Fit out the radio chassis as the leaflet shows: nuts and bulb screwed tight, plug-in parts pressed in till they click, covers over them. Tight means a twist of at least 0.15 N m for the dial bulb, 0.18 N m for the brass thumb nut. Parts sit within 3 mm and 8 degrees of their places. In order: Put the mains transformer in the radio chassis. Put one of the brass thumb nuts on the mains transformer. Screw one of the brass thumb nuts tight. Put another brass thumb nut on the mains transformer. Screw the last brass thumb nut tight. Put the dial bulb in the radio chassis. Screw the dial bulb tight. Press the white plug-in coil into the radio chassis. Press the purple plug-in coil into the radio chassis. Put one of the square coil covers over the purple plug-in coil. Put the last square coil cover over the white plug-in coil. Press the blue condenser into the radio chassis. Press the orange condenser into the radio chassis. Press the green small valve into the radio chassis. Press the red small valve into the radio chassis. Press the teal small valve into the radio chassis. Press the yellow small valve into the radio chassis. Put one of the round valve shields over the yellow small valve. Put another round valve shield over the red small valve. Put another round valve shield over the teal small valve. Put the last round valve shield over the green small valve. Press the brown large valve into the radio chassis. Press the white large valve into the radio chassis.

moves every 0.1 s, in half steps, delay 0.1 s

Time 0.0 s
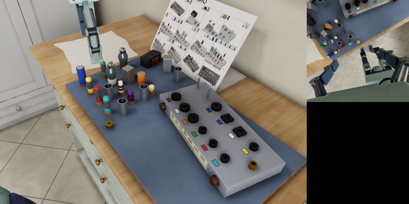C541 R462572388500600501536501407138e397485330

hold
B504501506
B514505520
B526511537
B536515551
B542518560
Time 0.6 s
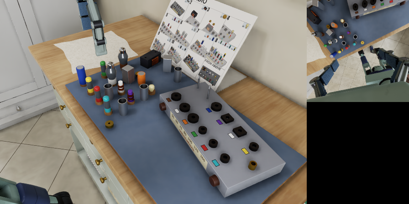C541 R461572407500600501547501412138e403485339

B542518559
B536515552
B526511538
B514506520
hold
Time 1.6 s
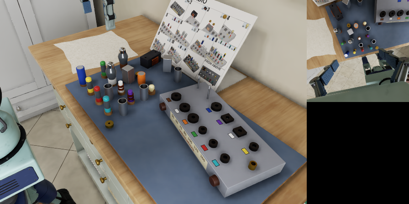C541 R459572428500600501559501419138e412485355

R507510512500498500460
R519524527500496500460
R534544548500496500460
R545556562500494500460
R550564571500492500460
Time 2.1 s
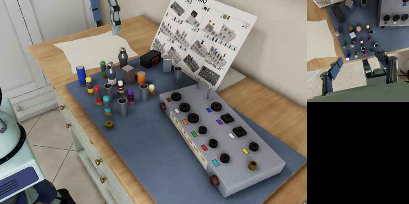C541 R465581438500600500562500422098e417489368

R548566571500492500467
R548564569502492498500
R548562571502492498500
R548562571502492498500
R550566573502492500500
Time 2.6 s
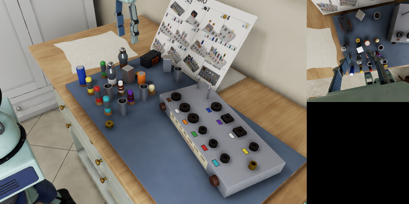C541 R480600459500600499569500427065e429502391

R550564571502492500500
R550564573502492498500
R548562573502492498500
R544560568504492498500
R535548552504494498500
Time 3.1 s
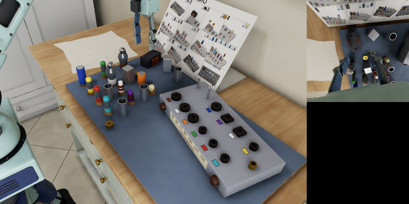C541 R492616476500600499573500432065e442524408

R524530535502496498500
R513512519
R504504506
hold
hold
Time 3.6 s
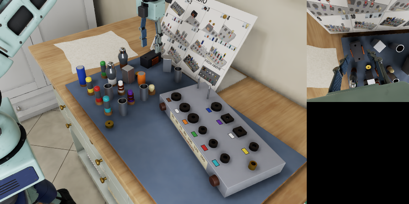C541 R496620481500600500574500433065e445532412

R500508502
R500518500
R500532500502498500500
R500542500
R500548500
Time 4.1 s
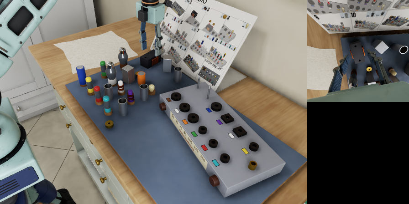C541 R496626481500600501575500434065e445533412

R498546502
R498532502
R500518500
R500508500
hold
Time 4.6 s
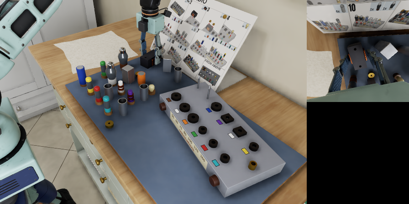C541 R496634481500600501575500434065e446536414

hold
R500498500500500500460
R500498500500500500460
R500500500500500500460
R500500500500500500460
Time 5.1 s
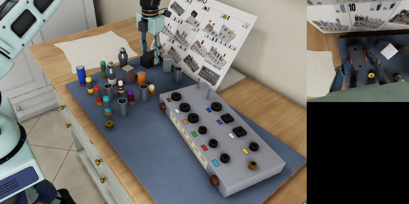C541 R495634481500600501575501434056e446536414

R500500500500500500490
R500500500500500500490
R500500500500500500490
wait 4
R500484500
R500462498
R504430496500498500500
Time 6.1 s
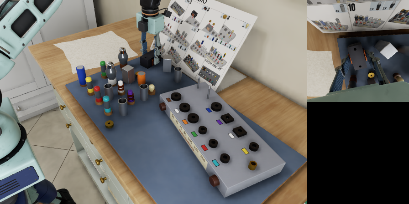C541 R495632481500600501575500434055e446535413

R509408488502494500500
R515404481502490500500
R518416471500486500500
R526432463500482500500
R530446456500478500500
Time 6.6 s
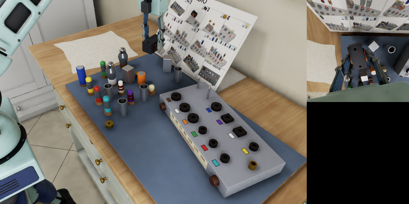C541 R501610474500600501583501445055e446525406

R535456448500476500500
R539466440500472500500e508470468
R546474432500468498500
R548480428500466498500
R548484426500464500500
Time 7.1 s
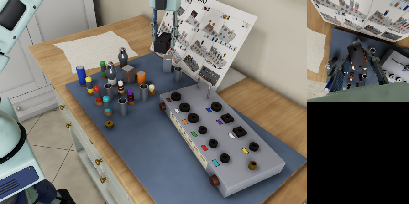C541 R511604458500600501595500468055e450517397

R548484426500464500500
R548484426500466500500
R548484426500466500500
R550484427500464500500
R550484425500464498500
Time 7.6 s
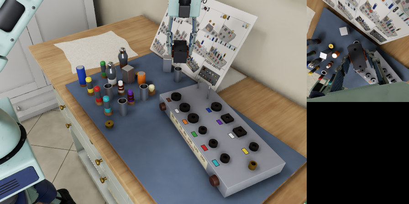C541 R525602438500600501600500502055e456513386

R548484426500464500500
R548484426500464500500
R548486428500464498500
R544490434500468498500
R531500452500476500500
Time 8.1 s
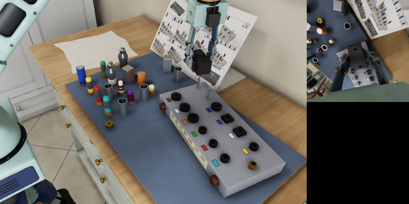C541 R539601417500600502593499537055e463513375

R517512473500486500500
R507510490
hold
hold
hold
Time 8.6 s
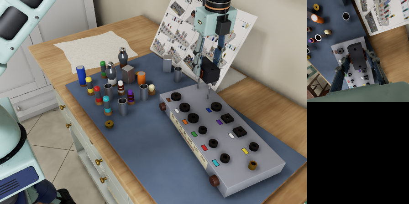C541 R541603415500600501591499540055e465514374

hold
R498492498
R498490498
R498490498
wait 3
R500506498500498500500
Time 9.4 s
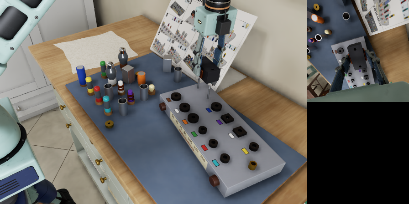C541 R541603415500600502591499541055e465513374

R500516498
R500514498
R500502500
R498494500500500498500
hold
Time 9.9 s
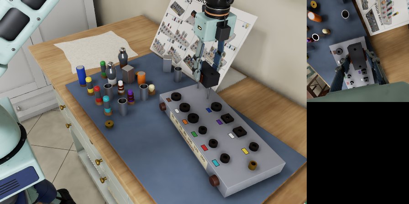C541 R541607415500600501591499541055e466514374

hold
hold
R500494500
R500496500502500498500
R498496500
R498494498
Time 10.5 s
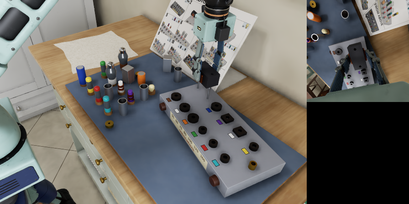C541 R541608415501600502591498541055e465514374

R498498498
R498502498
R498500500
hold
R500492500
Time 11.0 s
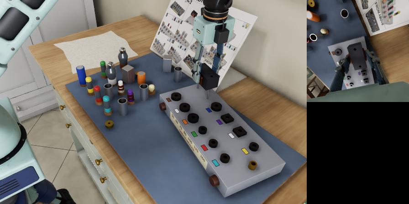C541 R541610415501600502591498541055e466514374

hold
R498492498
hold
R498492500
R498498500
R498504500
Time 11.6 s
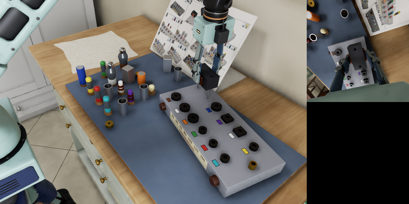C541 R541610415501600502591498541055e466514374

R498514498
R500520498
R500526500
R498526500
R498524500
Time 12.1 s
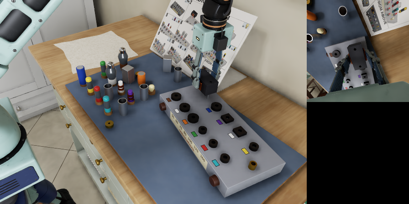C541 R541618415501600502591498541055e467517375

R498516500
R498508500
R498502500
hold
hold
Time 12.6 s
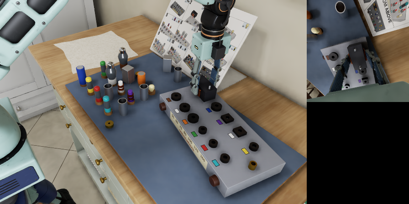C541 R541622415502600502591498541055e468518376

R500500498500500500517
hold
hold
R498502500
hold
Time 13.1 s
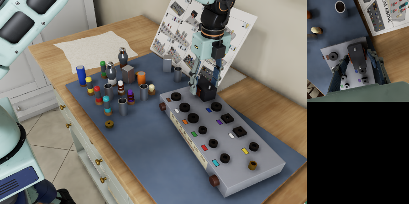C541 R541622415502600502591498541073e468518376

R498502500
hold
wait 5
R502502500
hold
R500500500
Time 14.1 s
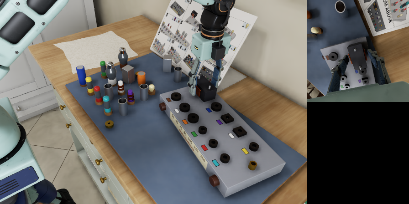C541 R541622415501600502591498541073e469519376

hold
R500496500
R500480500
R498460500500500500473
R486440495500498500500
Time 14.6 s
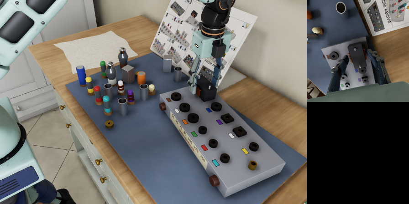C541 R541616415502600502591498541068e467517375

R471432488500494500500
R441452479500490500500
R415478470500486502500
R402494465500482502500
R398498461498480500500e425444470
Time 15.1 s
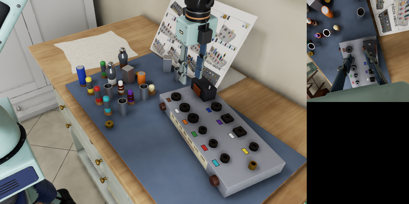C541 R523608409502600502586497551046e453501367

R394500460498480502500
R396498462498482502500
R400498461498482502500
R394500460498480502500
R394500462500480502500
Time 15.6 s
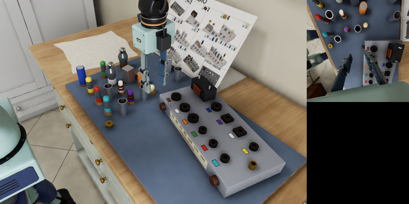C541 R495607398502600501575497566046e432489357

R396500462500482502500
R406506465498484502500
R413518469498484504500
R433534474498488504500
R449548479498490502500
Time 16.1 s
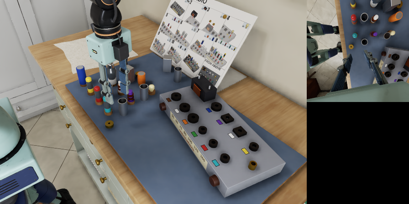C541 R470612389501600501565498576046e415485349

R467564488
R480574495500496502500
R492566498
R498546498
R498522500
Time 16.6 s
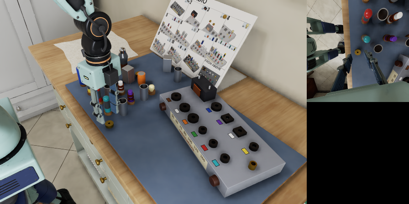C541 R465629387500600501562499579046e425487355

R500506500
hold
hold
R500508500
R500518500
R500528500
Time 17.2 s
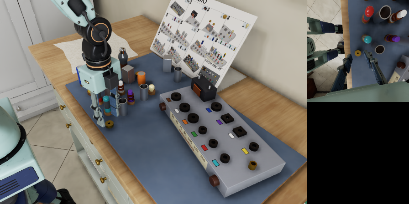C541 R465630387501600501562499579046e427488356

R500532502
R500526500
R500514500
hold
hold
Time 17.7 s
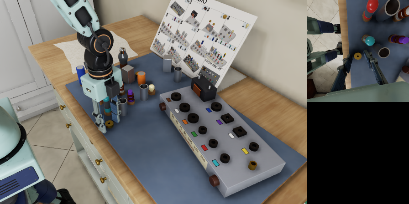C541 R465637387501600501562499579046e432490360

R500500500500500500460
R500500500500500500460
R500500500500500500460
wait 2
R500500500500500500460
hold
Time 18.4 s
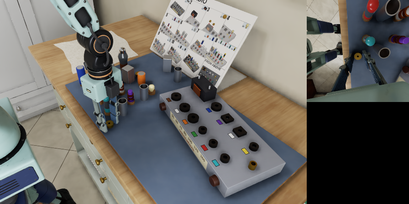C541 R465637387501600501562499579025e432490359

hold
hold
hold
R502480500
R506458500
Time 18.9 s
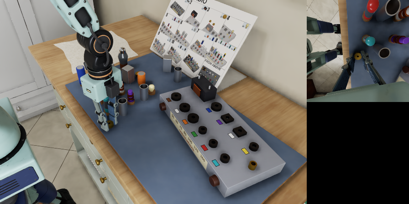C541 R465636387500600501562499579024e431489358

R518440505
R536432510
R559438517
R579454522500498500500
R595470525
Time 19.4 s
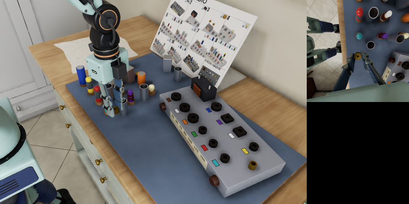C541 R475620390501600501562499579024e426487354

R605474528500498500500
R607478530500498500500
R609478530500498498500
R609476530500498498500
R605478528500498498500
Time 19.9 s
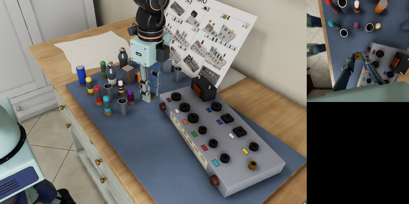C541 R506612398499600500560500580024e443494361

R607478528
R605478528502498498500
R607476530502496498500
R603480529e561556529
R587492525
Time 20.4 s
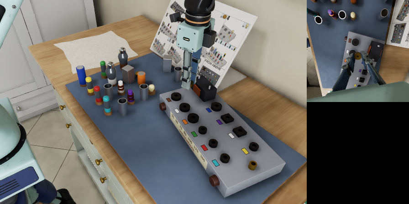C541 R535606406499600501558500582024e462508367

R565504519500498496500
R534514510
R510516503
R500512500
R500506500
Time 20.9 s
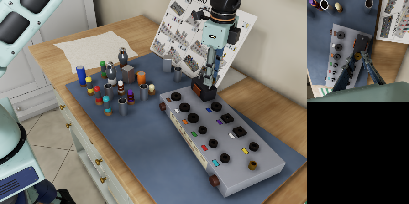C541 R544609408501600501557499582024e468515370

hold
hold
hold
R500504500
R500506500
R500508500
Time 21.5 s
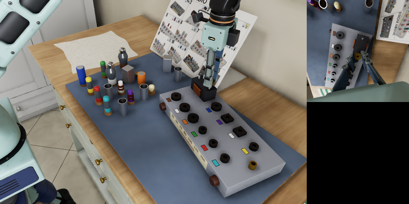C541 R544610408501600501557499582024e468515370

R500508500
R500508500
R500510500
R500512500
R500514500
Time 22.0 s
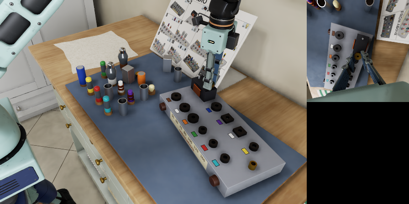C541 R544612408501600501557499582024e469516370

hold
hold
R500508502500546502500
R500508502500592502500
R500508502500608500500
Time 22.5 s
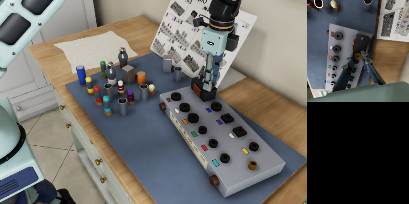C541 R544613408501600501574499567024e468516372

R500508502500610500500
R500508500500608502500
R500508500500608502500
R500508500500610500500
R500508500500610502500
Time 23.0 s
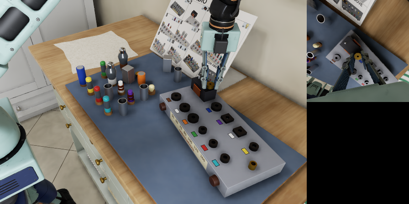C541 R544613408501600501596499472024e466517378

R500508500500610502500e490510530
R500508500500610500500
R500508500500612500500
R500508500500612502500
R498506500500608502500
